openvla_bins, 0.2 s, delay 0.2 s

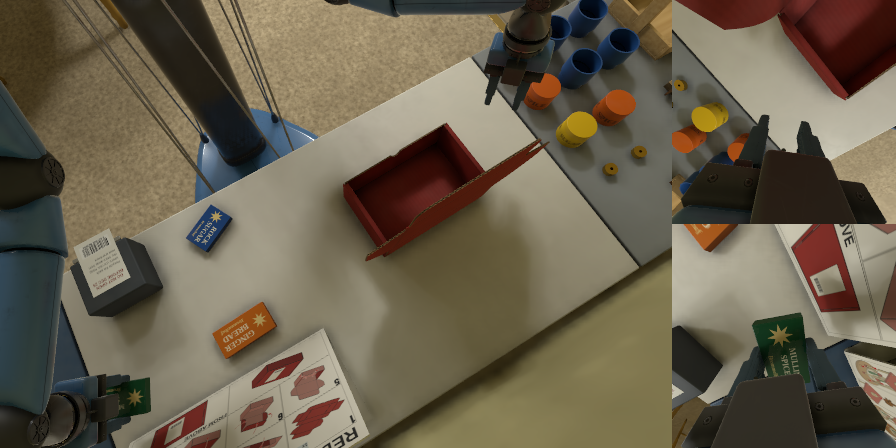R -373 303 660, 3 27 96, 17 95 -27, 56. L 322 -242 740, 13 42 90, -92 -29 27, 40. Base. Camera 804, -3 -26 -96

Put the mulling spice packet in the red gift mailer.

128 128 128 128 128 128 120 128 128 128 128 128 128 109 128 128 128
